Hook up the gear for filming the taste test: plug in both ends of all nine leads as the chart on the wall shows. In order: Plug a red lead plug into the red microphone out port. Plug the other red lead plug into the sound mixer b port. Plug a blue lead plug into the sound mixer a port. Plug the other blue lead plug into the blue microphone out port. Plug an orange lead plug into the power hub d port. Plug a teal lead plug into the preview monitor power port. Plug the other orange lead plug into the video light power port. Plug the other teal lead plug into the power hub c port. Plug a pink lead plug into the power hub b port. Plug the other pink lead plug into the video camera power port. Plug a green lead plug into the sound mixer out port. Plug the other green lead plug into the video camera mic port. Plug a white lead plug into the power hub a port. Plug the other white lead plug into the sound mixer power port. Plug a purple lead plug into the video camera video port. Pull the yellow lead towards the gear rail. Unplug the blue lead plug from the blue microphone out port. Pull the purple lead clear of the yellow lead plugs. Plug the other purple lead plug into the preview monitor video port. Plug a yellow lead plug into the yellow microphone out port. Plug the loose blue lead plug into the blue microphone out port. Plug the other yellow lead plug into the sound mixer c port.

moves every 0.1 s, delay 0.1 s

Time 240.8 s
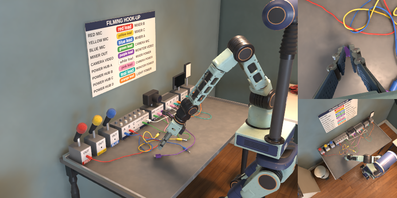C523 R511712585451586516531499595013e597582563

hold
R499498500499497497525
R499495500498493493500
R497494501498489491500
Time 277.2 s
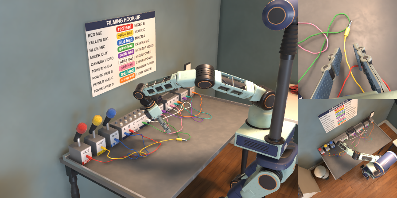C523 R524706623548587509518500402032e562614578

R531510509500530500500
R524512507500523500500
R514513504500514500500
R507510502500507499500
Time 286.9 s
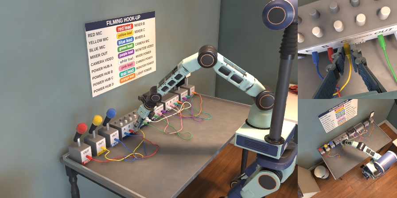C523 R478715647459586531561501579026e569599601

hold
hold
hold
R501498500
R503493498
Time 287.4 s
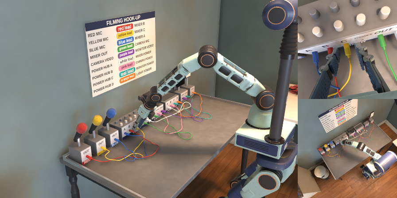C523 R478714647459586531561501579040e570599601

R507485494
R516475486
R526469477
R536471469
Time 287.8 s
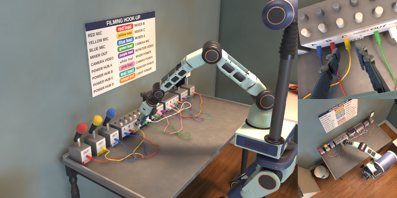C523 R485705641459586531561501579040e577589596

R542477463
R544479461
R545479461
R544479461
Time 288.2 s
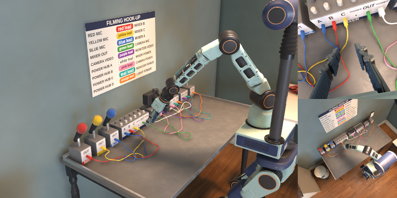C523 R503695624458586530561501580040e595577584

R543480461
R541481464
R536483468
R526489478
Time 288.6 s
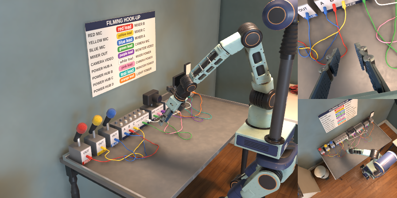C523 R520687608458586530561501580040e614569578

R516493486
R507497494
hold
hold
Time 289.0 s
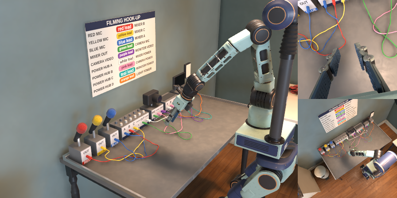C523 R525685605459586530561501579040e619567579

hold
hold
hold
hold
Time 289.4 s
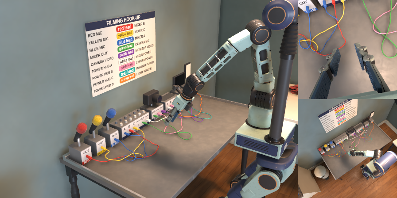C523 R525685605459586531561501579040e619567579

hold
hold
hold
hold
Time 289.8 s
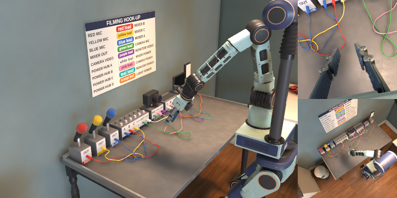C523 R525685605459586531561501579040e619567579

done
